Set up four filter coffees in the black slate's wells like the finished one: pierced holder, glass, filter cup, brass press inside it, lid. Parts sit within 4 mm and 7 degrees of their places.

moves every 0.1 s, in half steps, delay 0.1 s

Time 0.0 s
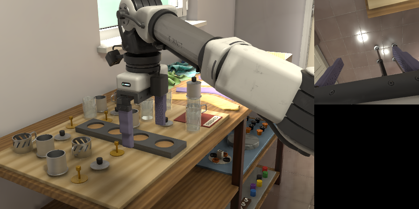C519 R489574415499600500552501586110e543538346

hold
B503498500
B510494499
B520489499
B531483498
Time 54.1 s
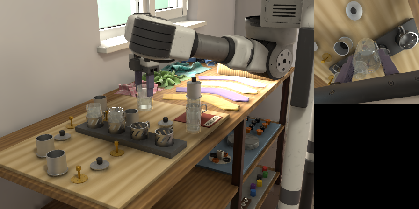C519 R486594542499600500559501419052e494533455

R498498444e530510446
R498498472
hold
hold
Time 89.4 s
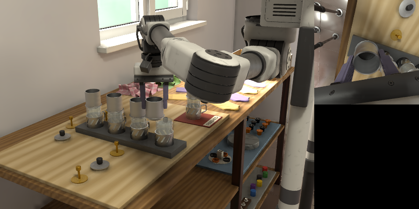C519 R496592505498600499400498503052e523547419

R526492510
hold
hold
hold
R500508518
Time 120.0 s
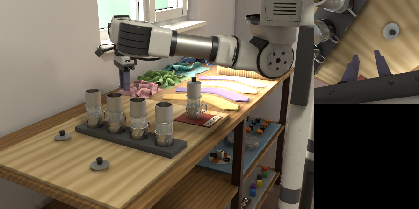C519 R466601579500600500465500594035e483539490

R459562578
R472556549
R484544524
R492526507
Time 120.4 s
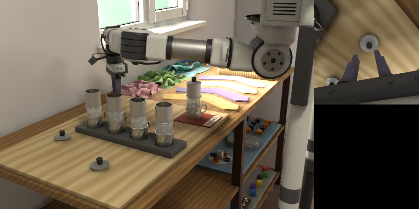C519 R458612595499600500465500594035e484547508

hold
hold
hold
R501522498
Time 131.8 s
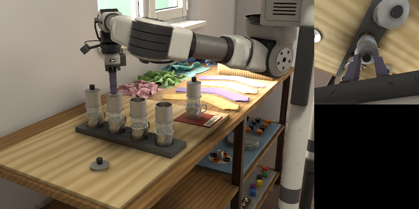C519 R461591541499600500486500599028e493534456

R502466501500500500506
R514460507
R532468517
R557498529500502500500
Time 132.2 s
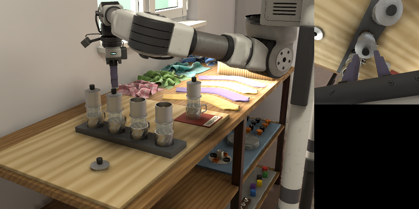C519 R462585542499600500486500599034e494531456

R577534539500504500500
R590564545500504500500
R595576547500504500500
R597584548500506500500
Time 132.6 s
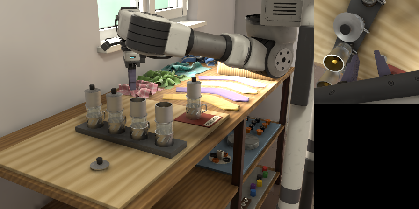C519 R478592551498600500488499599034e492532460

R595584547501506498500
R589580542501504498500
R578570537500504500500
R558552527
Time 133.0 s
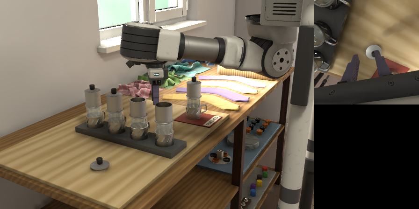C519 R497609561499600500492500600034e487538469

R537534520
R518516509501500498500
hold
hold
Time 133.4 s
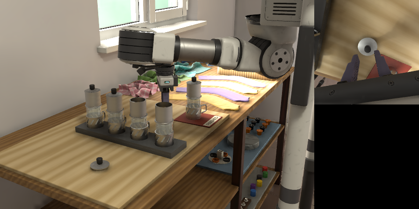C519 R504616564499600500493500600034e485541477

hold
R498522504
R499544506
R500554504
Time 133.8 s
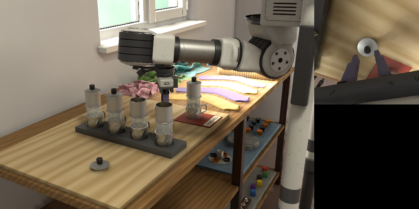C519 R504618565499600501493499600034e485542477

R499550502500500500477
R500532500
R500514500
hold
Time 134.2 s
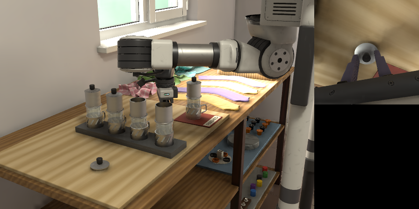C519 R504627565499600500493500600027e484547479

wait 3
R500500500500500500493
hold
hold
R500484500
R498460499
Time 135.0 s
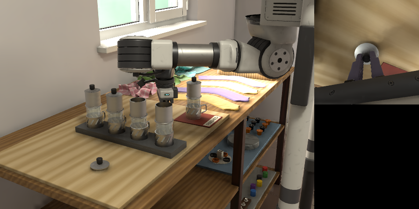C519 R504627565499600500493500600016e484547479

R495428496
R492400489
R483382479
R472378467
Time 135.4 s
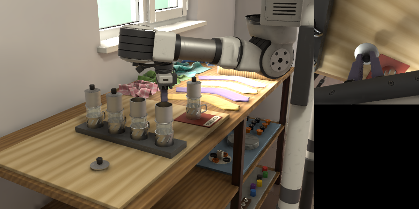C519 R503610564499600501493499600016e485540476

R455388445500500500500e532460429
R439406427
R425432411
R417452403
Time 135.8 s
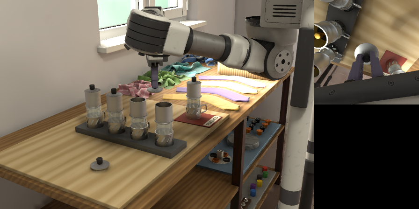C519 R493589551499600501493499600016e492531462

R421470405
R428478413
R445484434
R463490456
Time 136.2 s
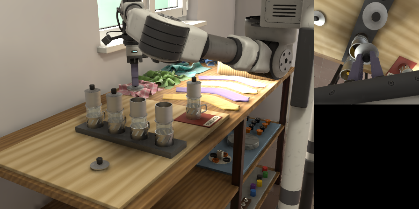C519 R477582532499600501492499600016e500532445

R483496479
R494498495
hold
hold
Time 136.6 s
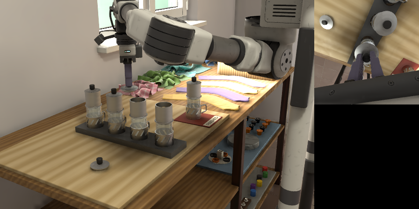C519 R474581528499600500493500600016e503532442

R518508500
R532518498
R534530498
R524536500
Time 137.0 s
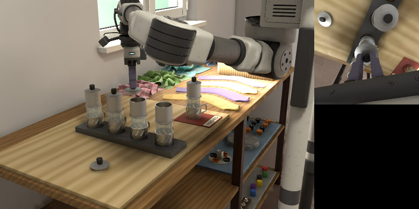C519 R478584528499600500492500600016e503533441

R513534502
R504526500500500500512
R501516498
R500508500
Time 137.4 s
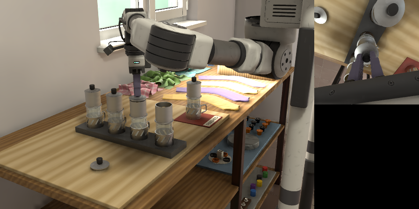C519 R481590528499600500492500600016e503535440

hold
hold
hold
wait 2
R500484500
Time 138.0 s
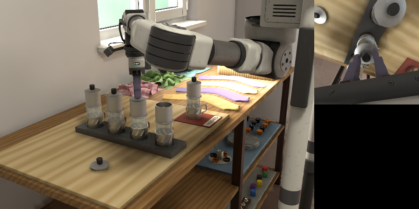C519 R481591528499600500492500600028e503536440

R497468496500500500506
R487464481
R472474460
R453498436
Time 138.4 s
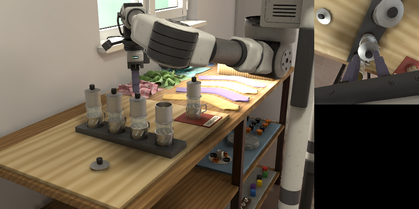C519 R479585525499600500492500600034e504534439

R438522415
R431542403
R429554402
R432568406
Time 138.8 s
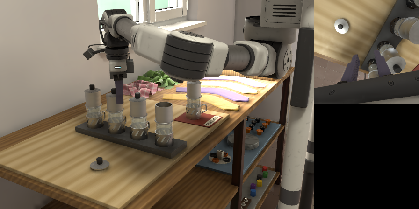C519 R467590508499600500492500600034e511539430

R436578412
R448586429
R462586449
R479572470501500503500
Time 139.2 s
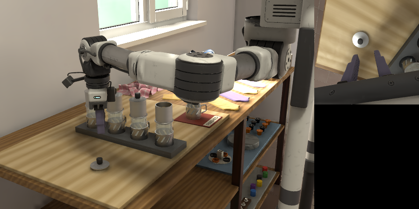C519 R455607491500600500492500600034e516548424

R491550487
R496526498
hold
hold
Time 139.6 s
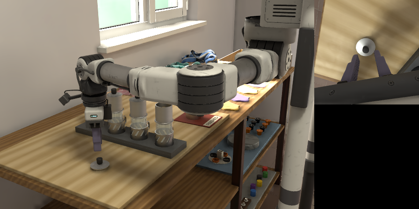C519 R453616488499600501493499600034e517554423

hold
R501520498
R502544496498500499500
R502556496
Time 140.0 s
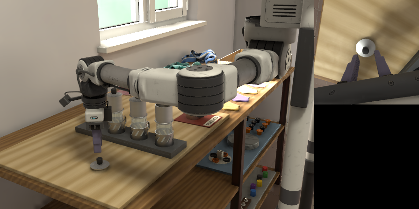C519 R453618488498600500493500600034e517555423

R501550498500500500477
R500534500500500500500
hold
hold
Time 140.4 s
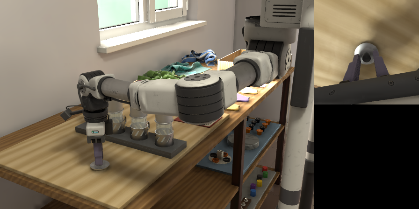C519 R453627487499600500493500600022e517559423

R500500500
hold
R500500500500500500493
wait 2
R502484501
R504464502
R509432504
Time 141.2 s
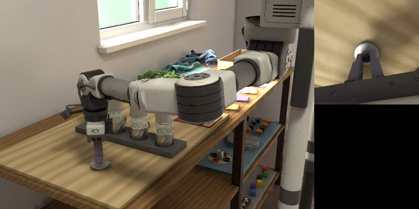C519 R453625488499600500492500600016e517559423

R517408510
R536394522
R557394534
R578406546
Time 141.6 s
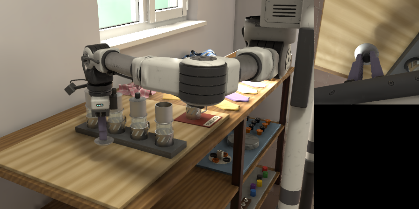C519 R458606491498600500492500600016e518549422

R590420554
R601434559
R604444560
R598452560
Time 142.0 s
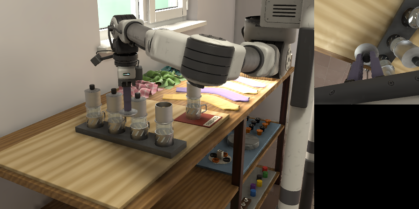C519 R477590502498600500492500600016e520539422

R588458553499500497500
R565470540
R543480527
R522490515
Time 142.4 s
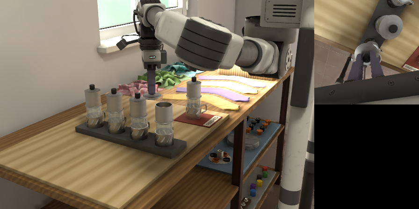C519 R493582512499600499493501600016e519532425

hold
hold
hold
R515508501
R531518504
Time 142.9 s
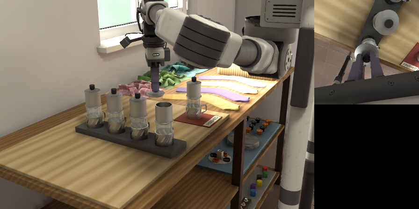C519 R495581514499600500492500600016e518531426

R533530505502500501500
R522536504
R510534502
R504526502500500500512
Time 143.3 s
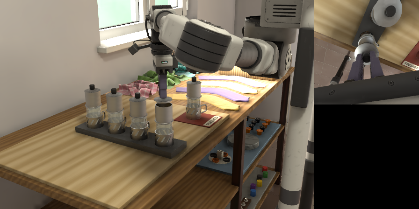C519 R501588514499600500492500600016e519533425

R500514500
R500506500
R500502500
hold
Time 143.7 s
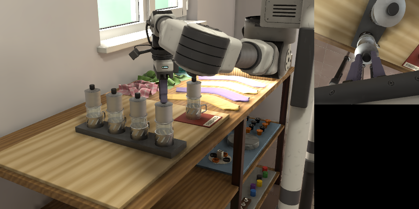C519 R501591515499600500492500600027e518535425

hold
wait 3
R500486500
R497470501500500500540
R490446506500500500540
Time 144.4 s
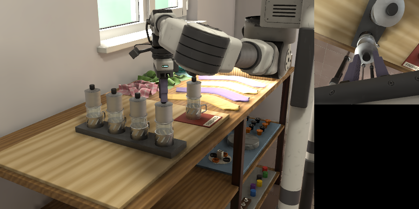C519 R501589515498600500492500600028e518534425

R477428516500500500540
R452420531500500500540
R434424546500502500540
R428434550500500500539
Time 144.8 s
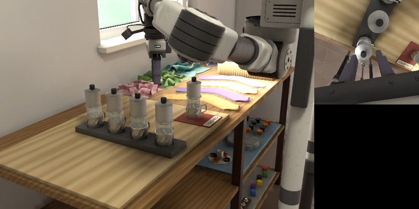C519 R494574519499600500492499600048e516528429

R437446545500500500500
R451462532
R468476520
R484490510
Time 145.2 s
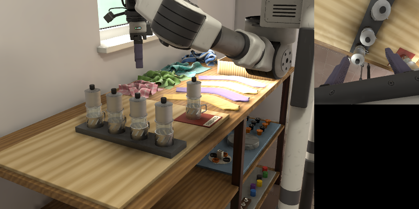C519 R482564527499600500493500600080e508523440

hold
R500500500
hold
hold
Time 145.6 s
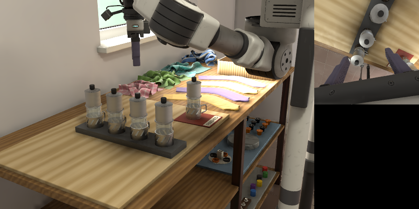C519 R481563528499600500493500600080e506522442

hold
hold
hold
hold
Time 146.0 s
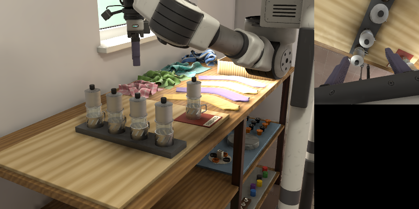C519 R481563528499600500493500600080e507522442

done
